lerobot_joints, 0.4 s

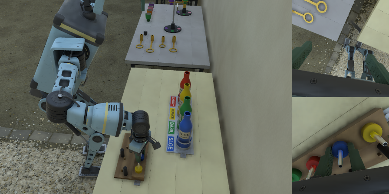R joints 116 95 -99 96 -91 78 -150, 369 -613 42, -1 0 -100, -49 -87 1, 30. L joints 16 135 35 103 135 -92 33, 422 327 379, 0 0 -100, 0 -100 0, 110. Torso joints 373. Base. Camera 347 -1322 945, 5 78 -63, 100 -6 1
{"right_j1.pos": 115.9, "right_j2.pos": 95.1, "right_j3.pos": -99.1, "right_j4.pos": 95.7, "right_j5.pos": -91.1, "right_j6.pos": 77.6, "right_j7.pos": -149.7, "right_grip.pos": 27, "left_j1.pos": 15.6, "left_j2.pos": 134.6, "left_j3.pos": 34.5, "left_j4.pos": 103.0, "left_j5.pos": 135.0, "left_j6.pos": -91.9, "left_j7.pos": 33.3, "left_grip.pos": 100, "t1.pos": 372.5, "forward.pos": 0.0, "left.pos": 0.0, "turn_left.pos": 0.0}

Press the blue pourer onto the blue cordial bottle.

{"right_j1.pos": 118.7, "right_j2.pos": 93.6, "right_j3.pos": -91.5, "right_j4.pos": 95.5, "right_j5.pos": -90.3, "right_j6.pos": 88.1, "right_j7.pos": -148.5, "right_grip.pos": 0, "left_j1.pos": 15.5, "left_j2.pos": 134.6, "left_j3.pos": 34.5, "left_j4.pos": 103.0, "left_j5.pos": 135.0, "left_j6.pos": -91.8, "left_j7.pos": 33.2, "left_grip.pos": 100, "t1.pos": 372.5, "forward.pos": -0.1, "left.pos": -0.2, "turn_left.pos": 0.0}
